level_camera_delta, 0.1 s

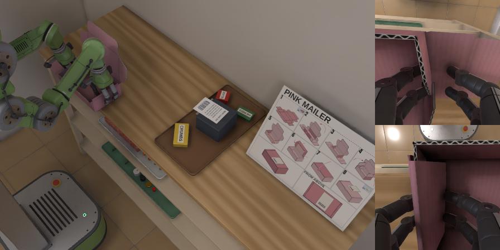R -338 1222 1072, 0 100 0, -71 0 71, 29, tips 18 -29 147, 18 16 144, -18 15 143, -18 -29 147. L -496 1223 1230, 12 97 21, -72 -6 69, 31, tips 19 21 147, 18 -27 149, -18 -20 147, -18 20 147. Base. Camera 2110, 0 80 60, 100 0 0

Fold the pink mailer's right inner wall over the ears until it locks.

R501494499500500500499t500501500i500500501m500497500r500501500 L505501496484502509504t500500500i500497500m500499500r500501500
